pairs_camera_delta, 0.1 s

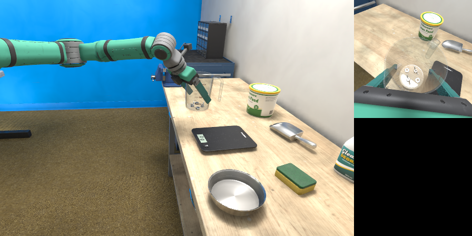R 92 -97 925, 50 54 68, 57 38 -73, 110. Camera 454, 3 -90 -44

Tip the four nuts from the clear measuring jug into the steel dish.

position x=+2 y=+23 z=-50 rotation rx=+0.0 ry=+0.9 rz=+0.4 grip=-10
